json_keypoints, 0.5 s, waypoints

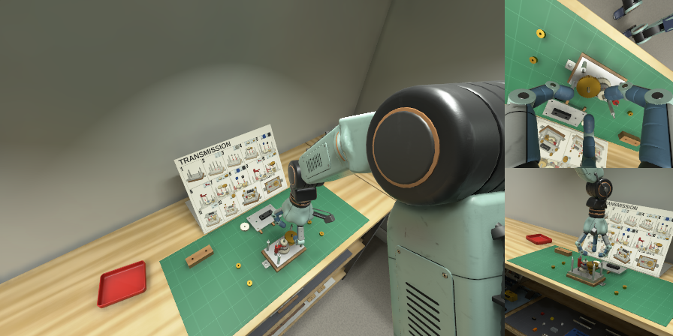R 433 26 111, 0 0 -100, -48 87 0, 49, tips 0 -32 133, 28 16 133, -28 16 133. Base. Camera 56 201 725, 75 -8 -66, -11 -99 0
{"arm": {"points": [433.0, 25.3, 230.7, 449.5, -4.3, 110.5, 416.2, 55.9, 110.8], "thumb": [0.0, -32.1, 133.3], "index": [28.0, 16.2, 133.0], "middle": [-28.2, 16.3, 133.0]}, "base": [0.0, 0.0, 0.000]}

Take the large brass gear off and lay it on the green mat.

{"arm": {"points": [433.6, 25.3, 183.5, 450.0, -4.3, 63.3, 416.7, 55.8, 63.6], "thumb": [0.0, -31.9, 133.2], "index": [28.2, 16.2, 132.9], "middle": [-28.4, 16.2, 132.9]}, "base": [0.0, 0.1, 0.000]}
